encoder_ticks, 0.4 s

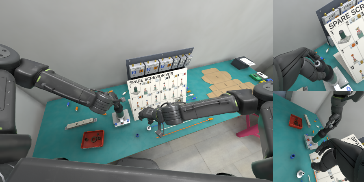R joints 82 40 -118 133 31 -45 56, 343 -28 166, 0 0 -100, 50 87 0, 31, tips 13 18 105, 20 61 105, 5 61 105, -8 34 56, -18 33 50. L joints 104 41 -136 135 30 -70 141, 424 142 194, 5 -22 -97, -93 -38 3, 31, tips 12 -17 104, 20 -60 105, 5 -60 105, -8 -35 48, -18 -34 43. Torso joints 787. Base. Head 4 52. Camera 128 5 700, 61 5 -79, 8 -100 0
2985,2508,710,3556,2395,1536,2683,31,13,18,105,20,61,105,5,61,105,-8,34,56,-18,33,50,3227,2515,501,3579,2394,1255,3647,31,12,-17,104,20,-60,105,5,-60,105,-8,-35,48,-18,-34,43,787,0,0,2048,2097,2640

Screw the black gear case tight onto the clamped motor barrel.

2987,2509,710,3556,2398,1537,2682,31,13,18,105,20,61,105,5,61,105,-8,34,56,-18,33,50,3316,2625,402,3435,2675,1872,2701,16,14,-31,101,19,-52,103,5,-53,103,-8,-36,47,-18,-35,43,786,0,0,2048,2098,2640
